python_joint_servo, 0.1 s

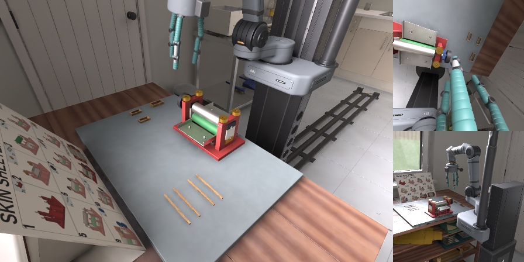R joints 11 -13 3 103 -36 88 -83, 502 -67 242, 1 -17 -99, 89 -45 8, 74. Torso joints 744. Base. Camera 914 474 467, -54 -60 -60, -76 65 3
arm.servo_j([0.188, -0.228, 0.061, 1.798, -0.623, 1.530, -1.453])
arm.gripper.move(0.074)
torso.move(0.744)
base.move(0.000, 0.000, 0.000)

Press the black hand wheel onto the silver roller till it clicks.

finish()
